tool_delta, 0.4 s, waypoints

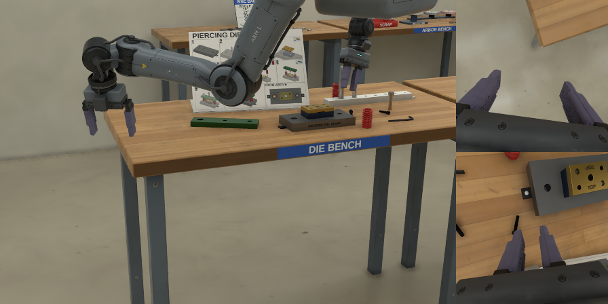R 410 466 2042, -23 91 -34, -91 -32 -27, 26. L -302 449 1494, 6 97 24, 98 -1 -19, 94. Base. Camera 566, 0 32 95, 100 1 0

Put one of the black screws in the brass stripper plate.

R490481502502503570500 L500500500 B500500500
